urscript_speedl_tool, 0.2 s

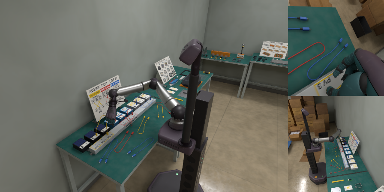R -237 882 1195, -8 98 16, -1 16 -99, 12, tips 15 28 124, 15 66 125, 7 43 74, -10 40 66, -22 39 59. Base. Camera 1040, 0 47 88, 100 0 0

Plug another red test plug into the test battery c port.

speedl(in_tool([0.068, -0.029, 0.006, 0.07, 0.22, -1.06]), a=5)
rq_move(222)
set_thumb([0.000, 0.000, 0.000])
set_index([0.000, 0.000, 0.000])
set_middle([0.000, 0.000, 0.000])
set_ring([0.000, 0.000, 0.000])
set_little([0.000, 0.000, 0.000])
set_base([0.000, 0.000, 0.00])
